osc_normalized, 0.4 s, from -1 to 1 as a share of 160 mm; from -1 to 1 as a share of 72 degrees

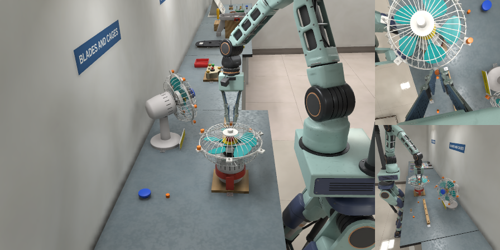R 315 -280 210, 1 15 -99, 100 -4 0, 14. Base. Camera 324 1017 863, 11 -88 -46, -99 -10 -6

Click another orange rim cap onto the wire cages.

[-0.006, -0.002, -0.042, 0.000, 0.000, 0.000, 1.00, 0.000, 0.000, 0.000]
